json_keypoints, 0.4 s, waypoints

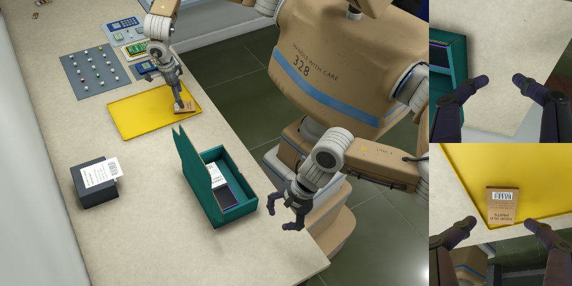R 310 -400 70, -21 13 -97, -52 -85 0, 67, tips 0 -42 146, 0 42 147. L 416 190 133, 17 -14 -98, 1 99 -14, 32, tips 0 25 146, 0 -24 146. Base. Camera 871 445 1053, -41 -48 -78, -77 64 2
{"right": {"points": [334.9, -414.9, 186.2, 332.8, -362.5, 69.8, 287.6, -437.0, 69.7], "thumb": [0.0, -42.1, 146.3], "index": [0.0, 41.6, 146.8]}, "left": {"points": [395.5, 206.4, 250.0, 416.5, 215.9, 129.3, 416.3, 164.1, 136.6], "thumb": [0.0, 24.7, 145.7], "index": [0.0, -24.2, 146.0]}, "base": [0.0, 0.0, 0.000]}

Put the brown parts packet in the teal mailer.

{"right": {"points": [331.7, -416.7, 135.4, 329.0, -364.3, 19.1, 284.4, -439.1, 19.0], "thumb": [0.0, -42.7, 146.2], "index": [0.0, 41.3, 146.8]}, "left": {"points": [396.0, 206.1, 249.8, 417.0, 215.8, 129.1, 416.8, 163.5, 136.4], "thumb": [0.0, 24.8, 145.7], "index": [0.0, -24.7, 146.2]}}
